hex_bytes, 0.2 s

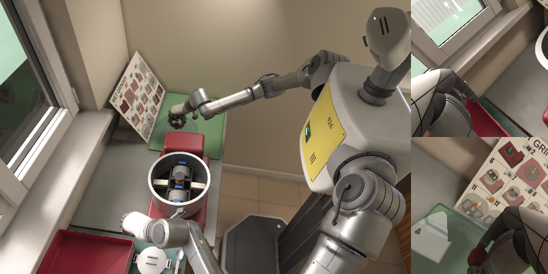R -66 1022 942, 0 100 0, -98 0 19, 11, tips 15 31 134, 17 69 134, 7 48 75, -11 44 66. L -158 898 349, -16 98 8, 88 17 -44, 60, tips 10 2 134, 16 -103 136, 7 -46 80, -11 -43 71. Base. Camera 1101, 6 76 65, 100 -8 0

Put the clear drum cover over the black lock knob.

82E7F45847FC7FE7B3FFF8008008008008008008018017E880080D7E78008008008008008006C6800800800800800800800800800800800800800800800
